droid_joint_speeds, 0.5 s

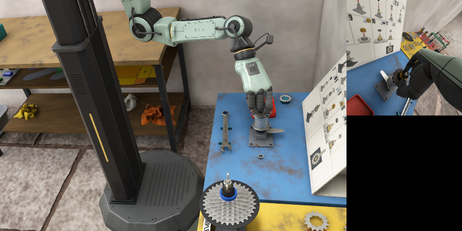R joints 20 6 94 -31 -75 53, 539 -262 949, 2 -4 -100, 32 -95 4, 17, tips 22 31 129, 23 82 131, 8 53 90, -13 48 79. Torso joints 839. Base. Camera 491 -1179 1679, -20 76 -62, 98 14 -14

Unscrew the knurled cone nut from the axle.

[-0.16, 0.43, -0.59, -0.27, -0.80, 1.36, 0.85, 0.000, 0.000, 0.000, 0.000, 0.000, 0.000, 0.000, 0.000, 0.000, 0.000, 0.000, 0.000, 0.000, 0.000, 0.000, 0.000]
